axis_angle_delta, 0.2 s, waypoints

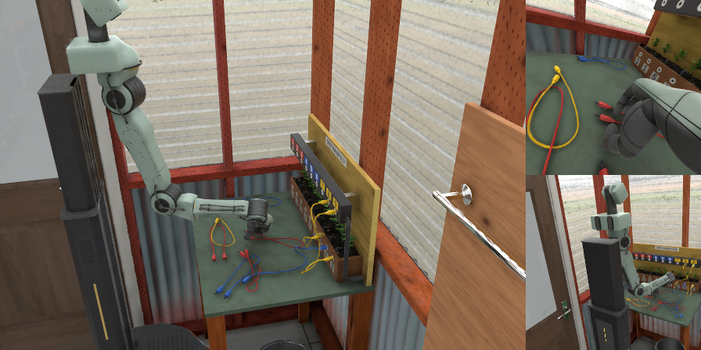R 491 -19 31, -27 21 -94, 61 79 0, 11, tips 22 35 128, 23 78 131, 8 52 89, -14 48 80. Base. Camera 235 -1622 1121, 17 88 -45, 98 -20 -2

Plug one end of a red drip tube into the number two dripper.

position: 0.2 0.4 -0.3; rotation: 0.01 0.00 1.00 0.5; thumb: 0.0 0.0 0.0; index: -0.1 0.0 0.0; middle: 0.0 0.0 0.0; ring: 0.0 0.0 0.1
base: 0.0 0.0 0.0
